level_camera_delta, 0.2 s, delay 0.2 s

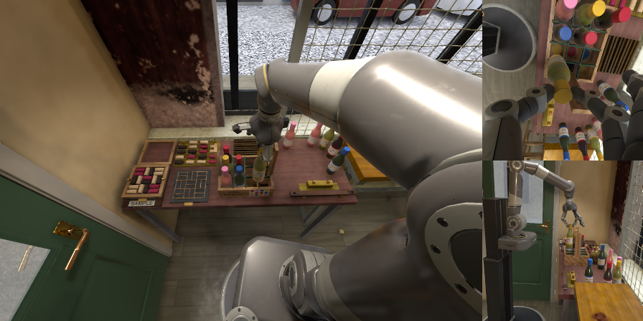R 75 490 411, -1 99 10, -15 -10 98, 20, tips 0 -23 175, 30 95 176, 0 20 177, -30 95 176. Base. Camera 1664, 0 80 60, 100 0 0

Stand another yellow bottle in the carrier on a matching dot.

R477523503500502501485t500535482i500500500m500450468r500500500 B500500500
